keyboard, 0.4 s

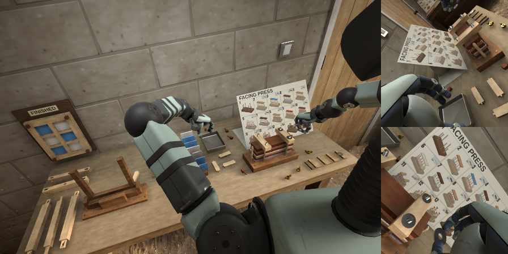R 433 593 674, 0 100 1, -18 -1 98, 10, tips 14 23 91, 15 54 92, 5 38 54, -9 35 49. L 2 560 675, 0 100 0, -82 0 -57, 41, tips 13 -12 105, 20 -66 105, 5 -66 105, -8 -34 55. Base. Camera 779, -7 61 79, 99 12 0

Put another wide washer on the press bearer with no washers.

R> a104 r5 w15 e3 x10
